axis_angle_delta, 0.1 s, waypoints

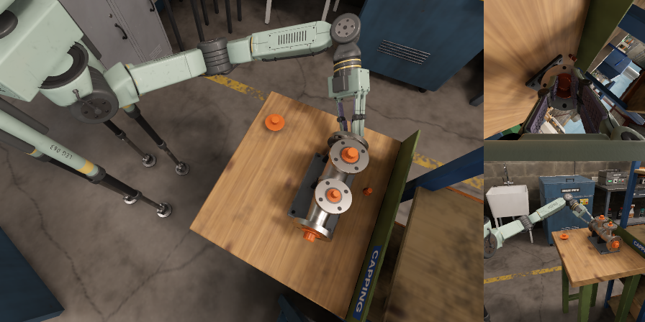R 890 128 80, 34 -81 -47, 69 -12 71, 22. Camera 733 -236 610, -16 35 -92, 95 30 -5

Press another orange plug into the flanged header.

position: -0.2 -1.5 0.0; rotation: -0.18 0.40 -0.90 1.1; gripper: 1.2
